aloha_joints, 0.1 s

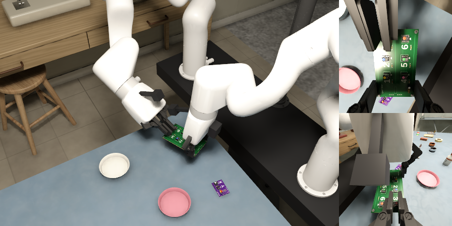R joints 125 -46 -97 132 23 39 -104, 417 -7 117, -31 81 -50, 94 33 -3, 9. L joints 31 -12 7 143 5 45 -37, 368 83 98, 3 -8 -100, -94 -33 0, 69. Camera 809 591 941, -38 -57 -73, -83 56 0
[0.541, -0.207, 0.117, 2.490, 0.092, 0.787, -0.638, 0.77, 2.182, -0.802, -1.700, 2.304, 0.409, 0.686, -1.808, 0.10]

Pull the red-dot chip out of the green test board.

[0.539, -0.196, 0.119, 2.483, 0.087, 0.796, -0.632, 0.66, 2.176, -0.801, -1.692, 2.309, 0.408, 0.681, -1.812, 0.00]
